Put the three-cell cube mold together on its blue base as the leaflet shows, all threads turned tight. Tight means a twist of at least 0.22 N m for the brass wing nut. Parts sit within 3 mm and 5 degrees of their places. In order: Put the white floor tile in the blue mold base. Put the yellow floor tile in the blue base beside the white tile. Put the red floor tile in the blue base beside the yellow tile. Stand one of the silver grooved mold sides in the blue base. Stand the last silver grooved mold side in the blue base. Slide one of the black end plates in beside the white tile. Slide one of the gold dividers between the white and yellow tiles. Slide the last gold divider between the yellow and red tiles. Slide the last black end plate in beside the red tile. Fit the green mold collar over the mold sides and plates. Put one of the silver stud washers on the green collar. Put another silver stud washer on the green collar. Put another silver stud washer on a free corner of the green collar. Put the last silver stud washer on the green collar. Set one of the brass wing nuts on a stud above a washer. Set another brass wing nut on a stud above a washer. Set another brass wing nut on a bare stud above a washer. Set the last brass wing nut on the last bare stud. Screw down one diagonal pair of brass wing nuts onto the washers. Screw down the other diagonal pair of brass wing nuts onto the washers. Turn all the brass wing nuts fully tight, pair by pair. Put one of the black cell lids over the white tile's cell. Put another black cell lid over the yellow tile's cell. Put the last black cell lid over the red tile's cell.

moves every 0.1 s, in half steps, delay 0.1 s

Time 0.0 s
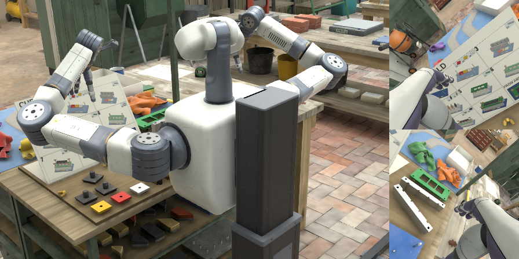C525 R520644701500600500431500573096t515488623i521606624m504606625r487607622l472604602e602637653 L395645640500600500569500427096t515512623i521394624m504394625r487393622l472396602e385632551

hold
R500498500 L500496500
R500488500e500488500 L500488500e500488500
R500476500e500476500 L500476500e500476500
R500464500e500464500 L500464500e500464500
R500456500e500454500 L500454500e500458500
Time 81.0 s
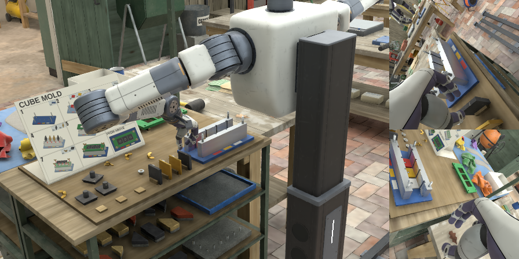C525 R562668721500600500401500510036t515522624i524572625m506573625r490540566l479539560e649576691 L478692634482597519427501432024t515472625i524434625m506434625r490460566l479461560e427622542

hold
hold
L500498502
hold
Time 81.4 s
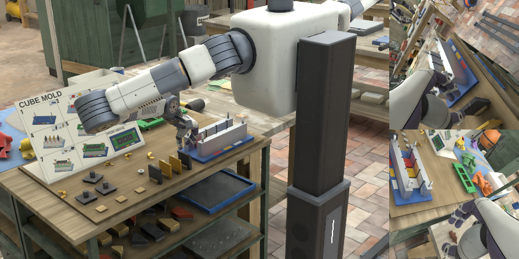C525 R563668721500600500401500510036t515521624i524572625m506573625r490540566l479539560e649575692 L478692634482597519427500432024t515472625i524434625m506434625r490460566l479461560e427622542

hold
hold
L500514500498498500500
L498528500
L498540500
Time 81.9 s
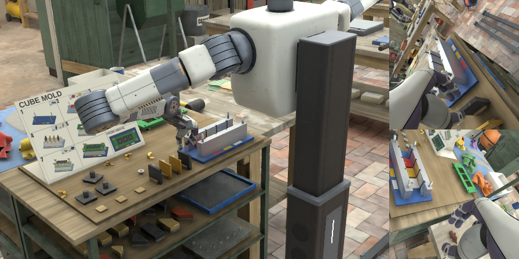C525 R563668720500600500401500510036t515522624i524572625m506573625r490540566l479539560e649575692 L478694634482597519428500431024t515472625i524434625m506434625r490460566l479461560e427623543

L498544500500498502500
L498542498
L500532500
L500518500
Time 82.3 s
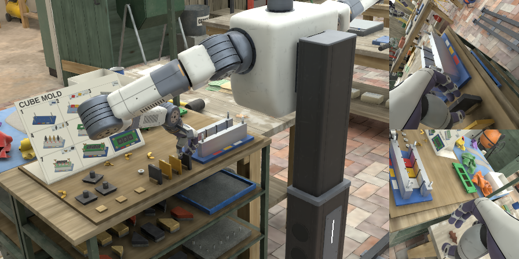C525 R562668720500600500401500510036t515522624i524572625m506573625r490540566l479539560e649575692 L477702634481597518428499430024t515472625i524434625m506434625r490460566l479461560e428627543

L500508500
hold
hold
Lt500493500i500505500m500505500
hold
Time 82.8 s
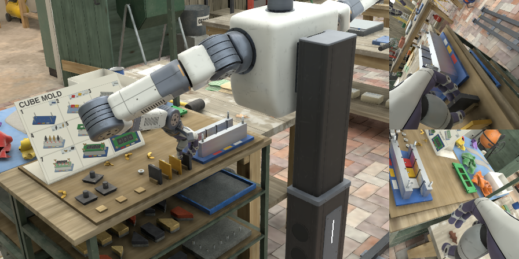C525 R563668720500600500401500510036t515521624i524572625m506573625r490540566l479539560e649575692 L477703634481597518428499430023t515472625i524434625m506434625r490460566l479461560e429628544

Lt500494500i500505500m500505500
Lt500494500i500505500m500505500
Lt500495500i500505500m500505500
Lt500494500i500505500m500505500
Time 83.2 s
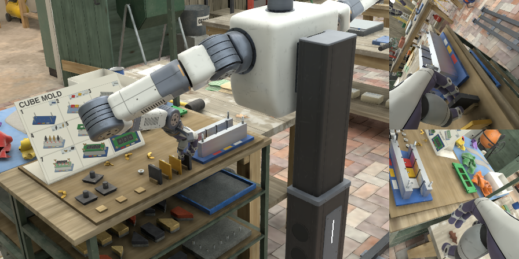C525 R563668720500600500401500510036t515522624i524572625m506573625r490540566l479539560e649575692 L477703634481597518428499430009t515464625i524441626m506441625r490460566l479461560e429628544

Lt500497499i500501500m500501500
Lt500493497i499502499m500502498r500500499l500500499
Lt501488496i499504498m500504497r500500497l501500497
Lt501488496i499505498m500505497
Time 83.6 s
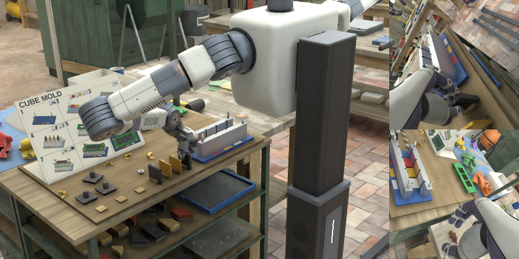C525 R563668720500600500401500510036t515521624i524572625m506573625r490540566l479539560e649575692 L477703634481597518428499430007t515463625i524442626m506442625r490460566l479461559e429628544

L500496500r500500497l501499497
L500476500r500500497l501500497
L502448502r500500497l501500498
L505410507r500500497l500500498e484458500
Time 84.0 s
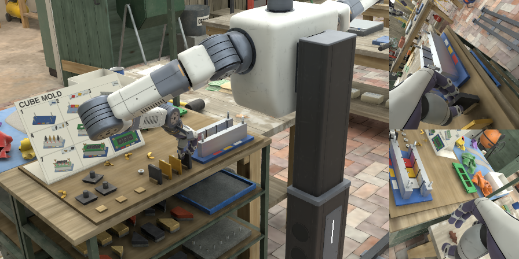C525 R562668721500600500401500510036t515522624i524572625m506573625r490540566l479539560e649576692 L477701634481597518428499430006t515462625i524442625m507442625r490460562l479461555e429627543

L512384515
L534386540r500499497l500500498
L557410569
L578448595r500499498l500499498
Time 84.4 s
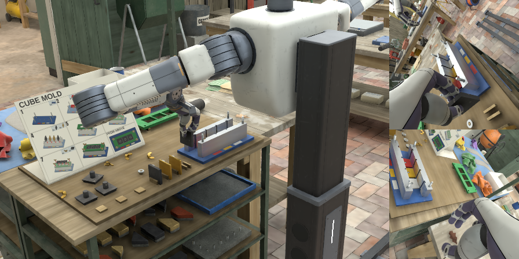C525 R562668720500600500401500510036t515522624i524572625m506573625r490540566l479539560e649575692 L482680639481597518428499430006t515462625i524442625m507442625r490459558l479461553e425620546

L585478608e519538653
L590496611r499499499e535540655
L590500611e548534646
L591500609i499506498r500499499l500499499e559528637
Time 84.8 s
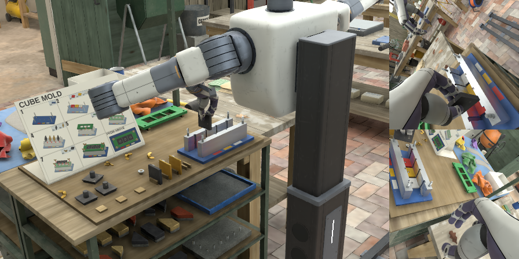C525 R562668721500600500401500510036t515522624i524572625m506573625r490540566l479539560e649575692 L498676660481597517428499430006t515462625i524442625m507442625r490458557l479460552e429627575

R500500498 L591500609502502500500e568520628
L587502606e574514617
L581508602e577512601
L557526569e559516563
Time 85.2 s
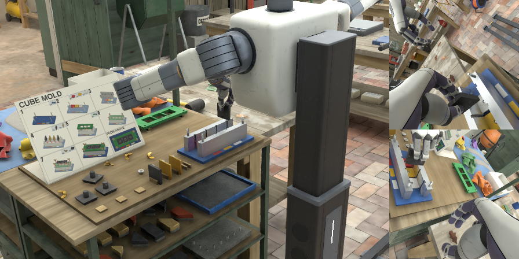C525 R562668721500600500401500510036t515522624i524572625m506573625r490540566l479539560e649575692 L516677682481597518428499431006t515462625i524442625m507442625r490458556l478459551e442631602

L532540536
L507532509
L498512502
hold
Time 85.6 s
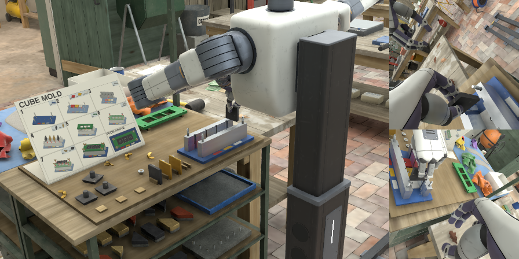C525 R563668721500600500401500510036t515521624i524572625m506573625r490540566l479539560e649575692 L522682689481597518428499431006t515462625i524442625m507442625r490458556l478459551e451634610

L500500500
hold
hold
hold
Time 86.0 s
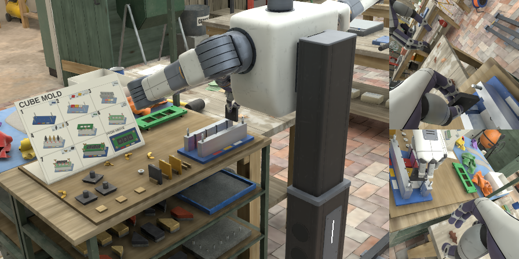C525 R563668721500600500401500510036t515522624i524572625m506573625r490540566l479539560e649575692 L522683689481597518428499431006t515462625i524442625m507442625r490458556l478459551e451634610

L498500498500502498500
L498502500498502496500
L498504500
L500508500
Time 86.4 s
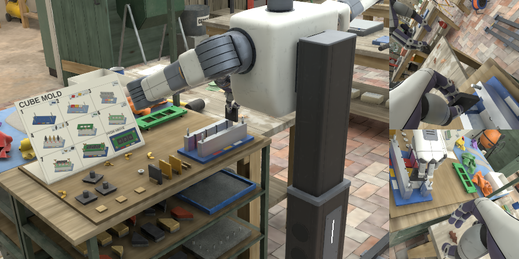C525 R562668720500600500401500510036t515522624i524572625m506573625r490540566l479539560e649576692 L522683689483597518427500432006t515462625i524442625m507442625r490458556l478459551e451635610

L500510498
L500510498
L500510500
L500512500
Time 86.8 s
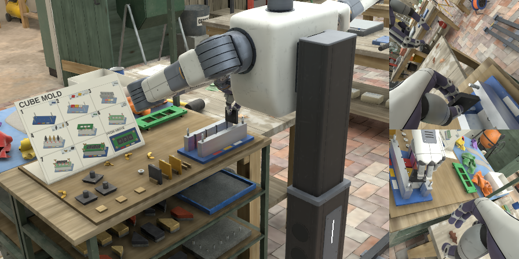C525 R562668720500600500401500510036t515522624i524572625m506573625r490540566l479539560e649576692 L522685689483597518427500431006t515462625i524442625m507442625r490458556l478459551e451635609

L500510500
L500510500
L500510500
L500512498
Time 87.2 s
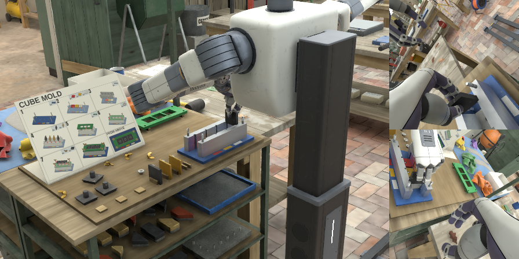C525 R562668721500600500401500510036t515522624i524572625m506573625r490540566l479539560e649576692 L522688689483597518427500431006t515462625i524442625m507442625r490458556l478459551e451637609

L500510498
L500510500
L500510500
L502510500
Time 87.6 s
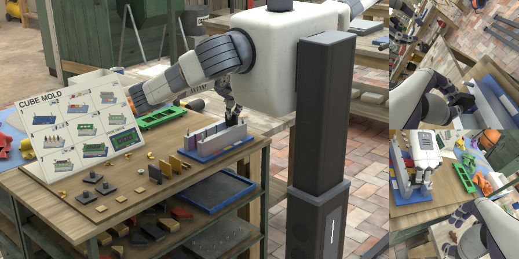C525 R562668720500600500401500510036t515522624i524572625m506573625r490540566l479539560e649576692 L522690689483597518427500431006t515462625i524442625m507442625r490458556l478459551e452638608

L500510500
L500510500
L500512500
L500512500
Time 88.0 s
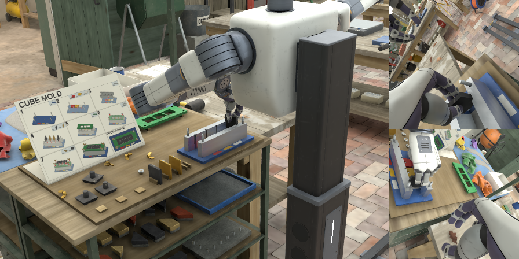C525 R562668720500600500401500510036t515522624i524572625m506573625r490540566l479539560e649576692 L522693689483597518427500431006t515462625i524442625m507442625r490458556l478459551e452639608

L502510500
L502510498
L500510498
L500510500
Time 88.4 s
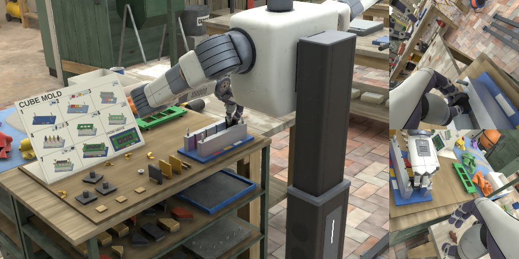C525 R562668720500600500401500510036t515522624i524572625m506573625r490540566l479539560e649575692 L522695689483597518427500431006t515462625i524442625m507442625r490458556l478459551e453640607

L500510500
L502510500
L500510500
L500510500
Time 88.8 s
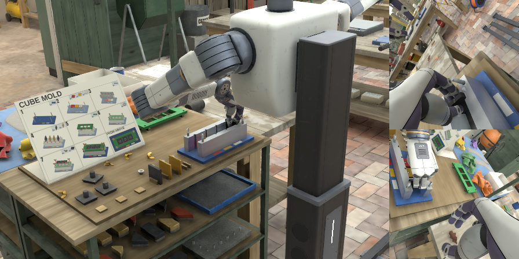C525 R562668721500600500401500510036t515522624i524572625m506573625r490540566l479539560e649576692 L522698689483597518427500431006t515462625i524442625m507442625r490458556l478459551e454641607

L500512500
L502510500
L500506500
hold
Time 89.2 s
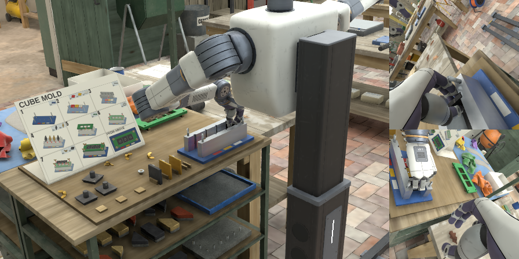C525 R562668720500600500401500510036t515521624i524572625m506573625r490540566l479539560e649576692 L522700689483597518427500431006t515463625i524442625m507442625r490458556l478459551e454642607

hold
L500500500t501495498i500503499m500503499
Lt500501500i500501500m500501500
Lt500502500i500498500m500498500
Lt500504500i500495500m500495500
Lt500509500i500491500m500490500r500501502l500501501
Li500493500m500493500r500503503l501502505
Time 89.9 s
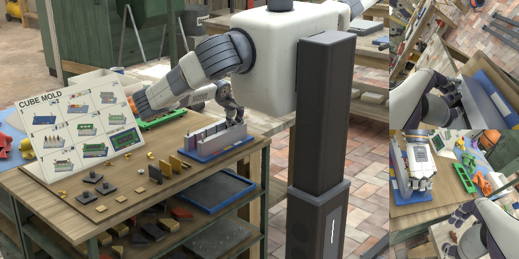C525 R563668720500600500401500510036t515522624i524572625m506573625r490540566l479539560e649576692 L522700689483597518427500431013t515466625i524438625m507438625r490458556l478459551e454642606

Lt500505500i500497500m500497500r500501506l500501504
Lr500501504l500501503
Lr500501503l500500502
Lr500500502
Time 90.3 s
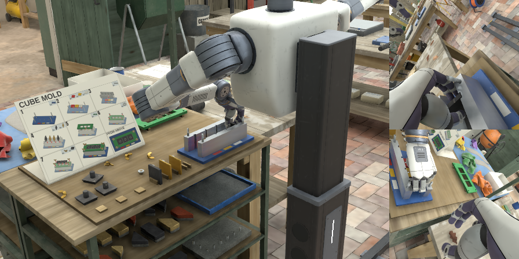C525 R563668720500600500401500510036t515522624i524572625m506573625r490540566l479539560e649576692 L522700689483597518427500431024t515473625i524434625m507433625r490460562l478461556e454642606

L500488500r500500502l501500502
L500470500r500500502
L491444489r500500502l500500502
L477422471498500498500l500500502e453458487
L454426447494500495500r500499501
